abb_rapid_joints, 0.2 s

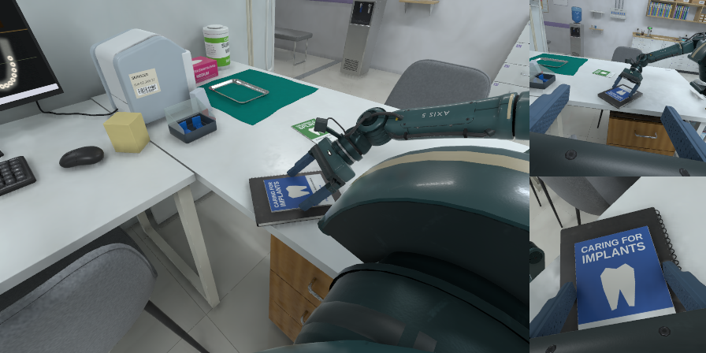R joints 66 113 -91 111 -38 46 -85, 318 -436 819, 45 55 -70, 78 -62 1, 104. L joints 30 38 -10 132 -70 62 -33, 341 63 1055, 5 -100 -7, -99 -4 -11, 110. Torso joints 277. Camera 86 -63 1215, 52 -57 -64, -74 -67 0
T_ROB_R: MoveAbsJ [65.7,113.0,-91.4,111.2,-37.9,46.5,-84.8], vmax, fine, tool0;
T_ROB_R: g_MoveTo 103.8;
T_ROB_L: MoveAbsJ [29.8,37.7,-9.9,132.0,-69.9,61.6,-32.5], vmax, fine, tool0;
T_ROB_L: g_MoveTo 110.0;
Set_torso [277.3];

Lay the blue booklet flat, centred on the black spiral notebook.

T_ROB_R: MoveAbsJ [65.6,112.7,-92.1,111.0,-37.9,45.9,-85.5], vmax, fine, tool0;
T_ROB_R: g_MoveTo 93.8;
T_ROB_L: MoveAbsJ [29.9,37.6,-10.1,131.9,-70.0,61.6,-32.5], vmax, fine, tool0;
